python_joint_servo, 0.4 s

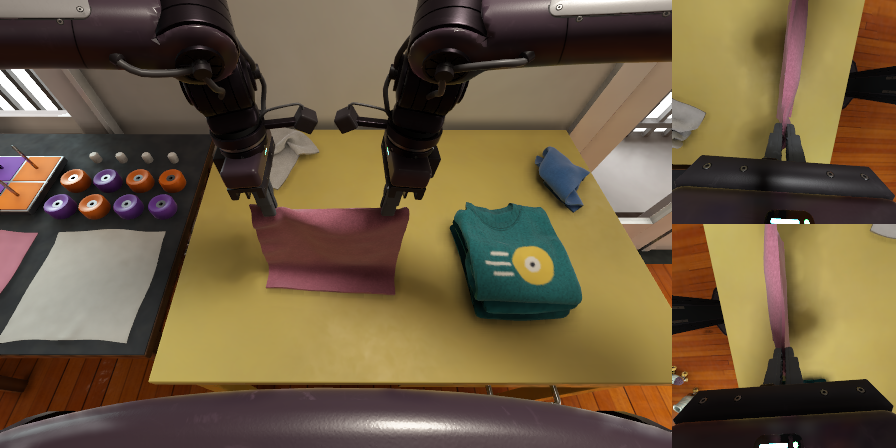R joints 122 29 -116 107 -67 30 79, 438 -84 1003, -10 10 -99, 99 -1 -10, 4. L joints 121 33 -116 109 -69 28 75, 438 108 1002, -10 -11 -99, -100 0 10, 5. Torso joints 718. Base. Head 0 56. Camera 127 0 1416, 55 0 -83, 0 -100 0
right.servo_j([2.122, 0.503, -2.032, 1.873, -1.174, 0.519, 1.373])
right.gripper.move(0.004)
left.servo_j([2.117, 0.581, -2.030, 1.901, -1.207, 0.497, 1.311])
left.gripper.move(0.005)
torso.move(0.718)
base.move(0.000, 0.000, 0.000)
head.move(0.000, 0.979)

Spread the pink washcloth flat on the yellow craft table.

right.servo_j([1.981, 0.391, -2.110, 1.622, -1.125, 0.511, 1.235])
right.gripper.move(0.006)
left.servo_j([1.992, 0.460, -2.125, 1.655, -1.130, 0.496, 1.186])
left.gripper.move(0.007)
